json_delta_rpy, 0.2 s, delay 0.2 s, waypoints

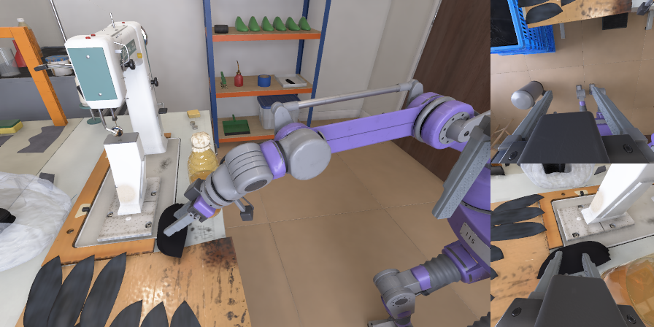R 804 -129 802, 65 -24 -72, -36 -93 -2, 40. L 461 166 1035, 0 0 -100, 0 -100 0, 80. Camera 716 286 1237, -14 -81 -57, -99 17 1

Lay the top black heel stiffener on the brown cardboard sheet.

{"right": {"position": {"x": 1.9, "y": -2.2, "z": -9.2}}, "left": {"position": {"x": 0.4, "y": 0.0, "z": 0.0}}}
